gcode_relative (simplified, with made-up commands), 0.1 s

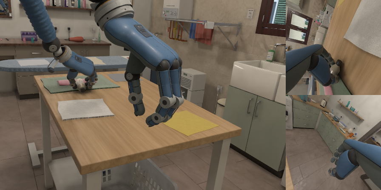R 729 -353 222, 0 0 -100, 54 -84 0, 29, tips 27 47 198, 37 102 200, 7 102 200, -22 102 194. L 805 496 33, 14 55 -82, -97 24 0, 41, tips 26 -37 199, 37 -105 200, 7 -103 201, -22 -103 194. Camera 423 -839 448, 48 82 -31, 87 -48 7

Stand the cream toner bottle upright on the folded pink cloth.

T2 G91 G1 X0.0 Y0.0 Z0.0 A0.0 B0.0 C0.0 S24.3
T2 M100 (thumb) 0.5 -6.0 -1.5
T2 M100 (index) 0.0 3.5 -1.3
T2 M100 (middle) 0.0 1.2 -0.6
